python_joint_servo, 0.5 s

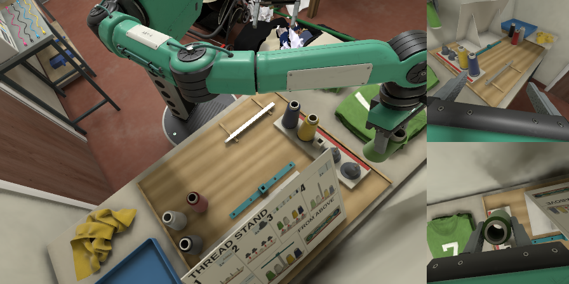R joints 99 17 -97 42 -97 80 51, 869 -237 249, 31 -15 -94, -42 -91 1, 46. L joints 33 30 -24 132 -103 72 -16, 471 41 253, 22 -88 -41, -97 -21 -7, 110. Torso joints 623. Camera 704 -587 769, -35 30 -89, 86 49 -17
right.servo_j([1.730, 0.288, -1.693, 0.731, -1.694, 1.405, 0.883])
right.gripper.move(0.046)
left.servo_j([0.575, 0.525, -0.421, 2.301, -1.804, 1.259, -0.271])
left.gripper.move(0.110)
torso.move(0.623)

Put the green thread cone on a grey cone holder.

right.servo_j([1.698, 0.298, -1.699, 0.753, -1.706, 1.372, 0.902])
right.gripper.move(0.036)
